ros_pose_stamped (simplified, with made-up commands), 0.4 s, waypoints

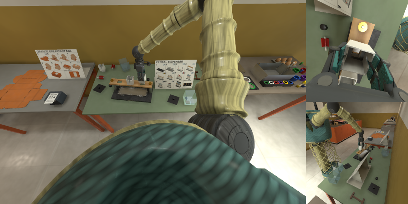R 734 -345 985, -1 -2 -100, -75 66 0, 57. Base. Head -34 57. Camera 109 -40 1635, 45 -30 -84, -56 -83 0
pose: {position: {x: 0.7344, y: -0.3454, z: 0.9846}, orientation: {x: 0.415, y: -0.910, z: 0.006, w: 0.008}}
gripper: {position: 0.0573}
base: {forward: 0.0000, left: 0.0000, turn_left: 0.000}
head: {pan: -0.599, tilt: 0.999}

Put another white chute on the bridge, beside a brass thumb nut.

pose: {position: {x: 0.7367, y: -0.3446, z: 0.9729}, orientation: {x: 0.416, y: -0.909, z: 0.007, w: 0.003}}
gripper: {position: 0.0514}
base: {forward: 0.0001, left: 0.0000, turn_left: 0.000}
head: {pan: -0.597, tilt: 0.999}
